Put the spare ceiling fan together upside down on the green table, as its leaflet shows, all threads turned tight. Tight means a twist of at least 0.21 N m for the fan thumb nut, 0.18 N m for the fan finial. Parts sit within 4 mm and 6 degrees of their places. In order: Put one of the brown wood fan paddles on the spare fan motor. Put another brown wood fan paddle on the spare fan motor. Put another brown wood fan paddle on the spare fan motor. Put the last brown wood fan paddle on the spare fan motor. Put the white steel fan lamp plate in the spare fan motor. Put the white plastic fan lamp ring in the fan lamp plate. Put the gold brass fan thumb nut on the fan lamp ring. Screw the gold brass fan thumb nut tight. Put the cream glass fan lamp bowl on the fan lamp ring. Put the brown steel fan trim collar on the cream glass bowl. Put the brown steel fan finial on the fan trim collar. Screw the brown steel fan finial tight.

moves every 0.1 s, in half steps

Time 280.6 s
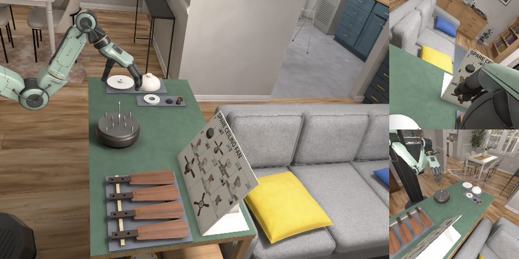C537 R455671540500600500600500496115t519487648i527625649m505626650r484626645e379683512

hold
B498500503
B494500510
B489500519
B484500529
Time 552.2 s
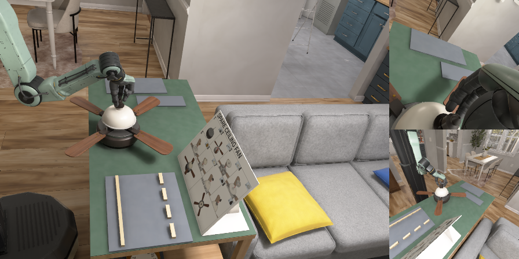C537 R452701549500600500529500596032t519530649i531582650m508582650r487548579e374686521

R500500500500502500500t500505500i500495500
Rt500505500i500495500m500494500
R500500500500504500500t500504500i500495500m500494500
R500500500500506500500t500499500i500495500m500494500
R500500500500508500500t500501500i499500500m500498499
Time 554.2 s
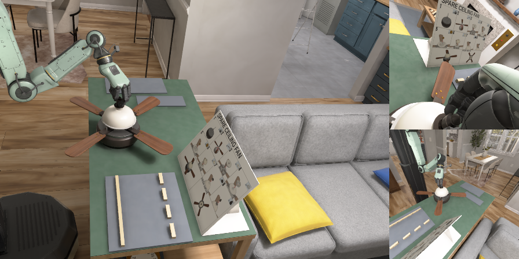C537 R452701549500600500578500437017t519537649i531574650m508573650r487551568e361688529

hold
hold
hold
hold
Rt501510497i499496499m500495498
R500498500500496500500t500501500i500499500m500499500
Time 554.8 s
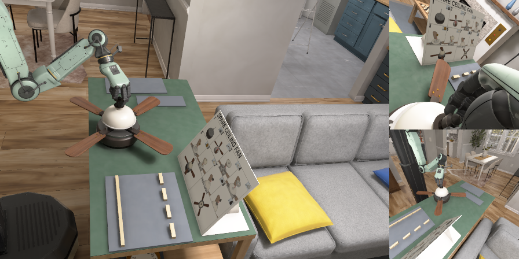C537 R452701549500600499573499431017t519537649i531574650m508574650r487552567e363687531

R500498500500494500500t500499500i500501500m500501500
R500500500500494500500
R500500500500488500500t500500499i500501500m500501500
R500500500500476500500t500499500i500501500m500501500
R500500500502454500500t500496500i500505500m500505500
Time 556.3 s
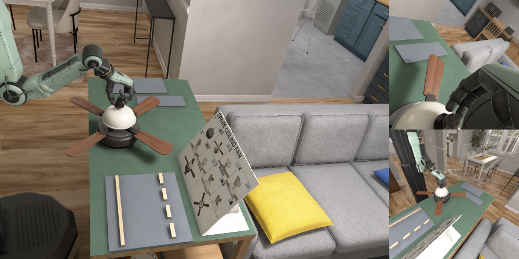C537 R452701549501600499574500568034t519529649i531582650m508583650r487548579e360688523

R502500500500416502500m501500500
R500500498500420502500
R500498498502452502500
hold
R498498502500498502500
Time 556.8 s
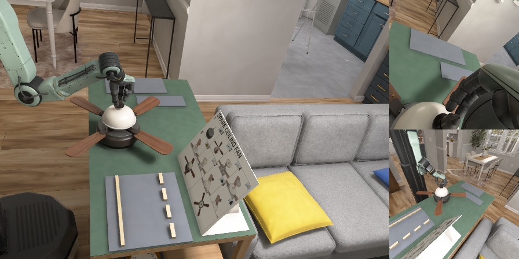C537 R452701549501600500529500596034t519529649i531582650m509583650r487548579e373686521

R498500502
Rt500503500i500498500m500497500
Rt500506500i500495500m500494500
R500500500500502500500
R500500500t500505500i500495500m500494500
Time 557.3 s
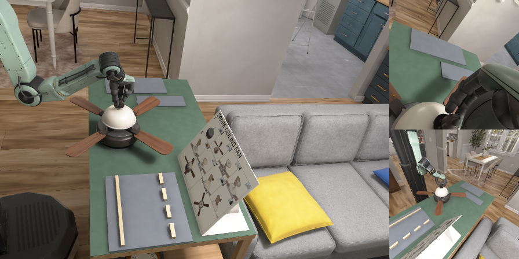C537 R452701549500600499529500596025t519534649i531578650m509578650r487548579e373686522

R500500500500504500500t500504500i500495500m500494500
Rt500499500i500495500m500494500
R500500500500504500500i500495500m500499499
R500500500500508500500t501506498i499498499m499497498
R498500500500520500500t501515496i499497498m499494497r500501497
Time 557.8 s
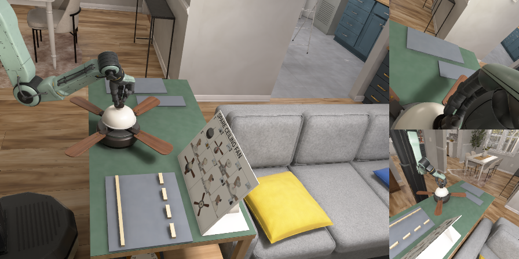C537 R452701549500600500534500594020t519534649i531573650m508574650r487548579e372686522

R498500498500550500500t502519495i499495498m499492497r500500496
R500500500500576500500t502514497i499495499m500493498
R498498500500582500500t501514496i499494498m500493497r500500497
R498500500498578498500t501516496i499492498m500492497r500500497
R500500500498576498500t502518495i499491497m499490496r500500497
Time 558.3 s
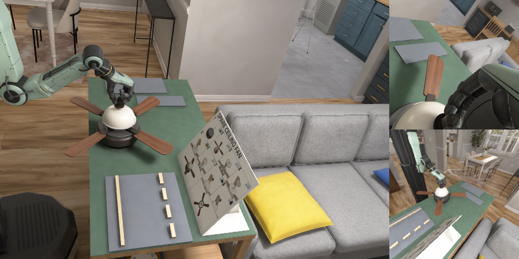C537 R452701549499600500583501556018t519537648i531574650m508574650r487549574e357688523

R498498500500574498500r500501497
R498500500500570498500r500501497
R500500500498570500500r500501497
R500500500498572500500
R500500500498572500500t501517495r500501498
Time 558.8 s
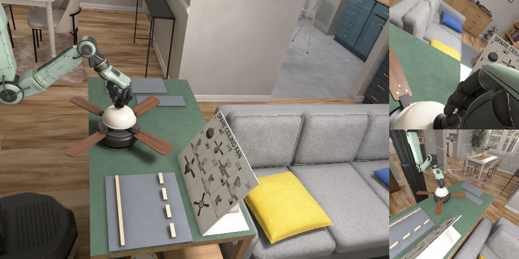C537 R452701549500600500600500497017t520538649i532574650m507574650r487550570e352689524

R500500500500574500500
R500500500500580500500
R500498500500578500500r500501499
R500498500498548500500
hold
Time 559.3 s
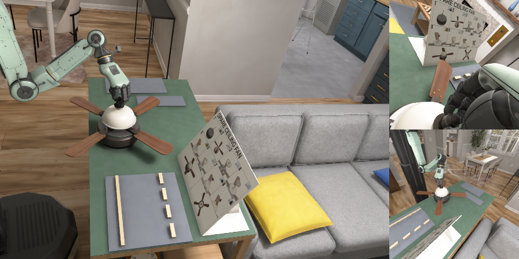C537 R452701549501600499573499431017t519537649i532574650m507573650r487551568e362688530

R498498498500502502500
hold
hold
R498498500500496500500t501513496i498493498m500494498
Rt500504499i499498499m500498499
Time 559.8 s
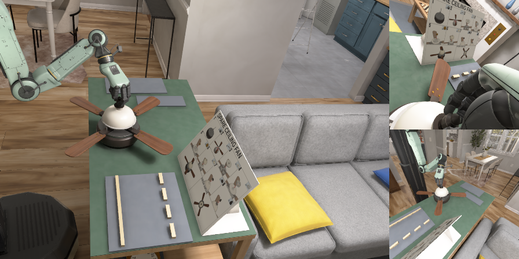C537 R452701549500600499573499431017t519538649i532574650m507573650r487551568e362687530

R500500498500496500500t500499500i500501500m500500499
R500500498500494500500m500501500
R498500500500486500500t500499500i500501500m500501500
R498500500500476500500i500501500m500501500
R500500500500454500500t500497500i500503500m500503500
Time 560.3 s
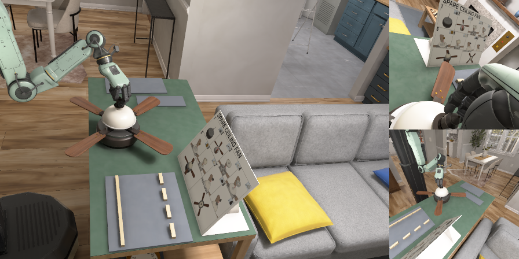C537 R452701549500600499580499440021t520535649i532576650m507575650r487551568e360688529

R500500500502432500500t500494500i500507500m500508500r500499503
R500500500502424500500i499506500r500497507
R500500500500424500500t500497500m501505500r500497508
R500500500500428498500m501501500r500499507
R502498500502428498500r500500505
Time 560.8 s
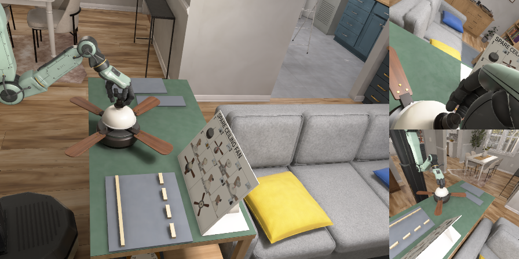C537 R452701549499600499600501497034t519530649i531583650m508583650r487548575e352689523

R500498500502428500500
R500500500500428500500r500500502
R500500500502428500500
R502500498502426500500
R502500498500420500500
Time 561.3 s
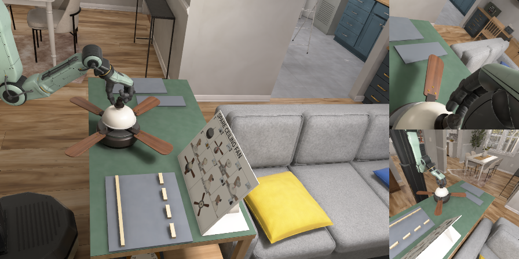C537 R452701549501600499574500567034t519529649i531583650m508583650r487549579e359688523

R500500500500414502500
R500500500502420502500
R502498500502452502500
R500498500
R498500500500498502500
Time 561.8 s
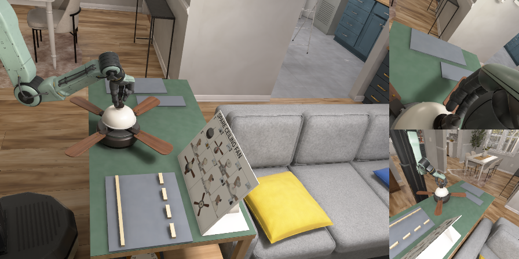C537 R452701549501600500529500596034t519529649i531583650m508583650r487549579e373686522

R498500500
Rt500503500i500498500m500498500
Rt500506500i500495500m500495500
R500500500500502500500i500495500m500495500
R500500502500504500500t500505500i500495500m500495500
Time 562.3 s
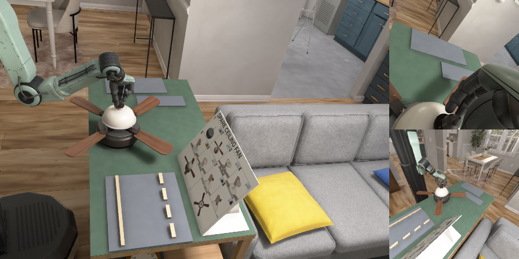C537 R452701549500600499529500596027t519533649i531580650m508579650r487549579e373686522

Rt500504500i500495500m500495500
R500500500500504500500t500499500i500495500m500495500
R500500500500506500500i500495500m500499500
R500500500500508500500t500503499i500499500m500498499
R500500500500518500500t501511498i499497499m500495498r500500499
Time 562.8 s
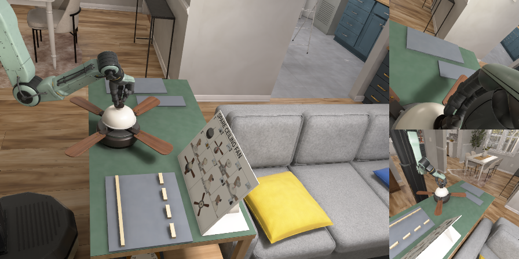C537 R452701549500600500534500594021t519534649i531573650m508575650r487549579e372686522

R498500500500548500500t502517496i499495498m499493497r500500496
R500500500500576500500t502515496
R500500500500582500500t502516496i499494498m499492497r500500496
R500500500498580498500t502517495i499493497r500500497
R500500500498576498500t502518494i498492497m500491496r500500497
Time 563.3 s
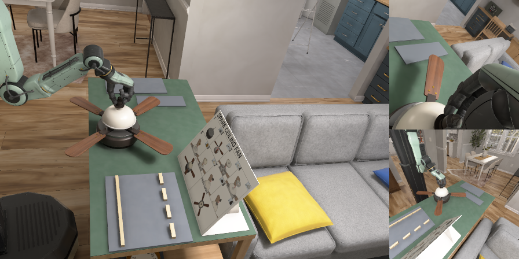C537 R452701549499600499583501556018t519537649i531573650m507575650r487549574e357688523

R500500500500574498500r500501497
R500500500500572498500t502518495r500501497
R500498500498570498500r500501497
R500498500498570500500
R500500498500572500500r500501497
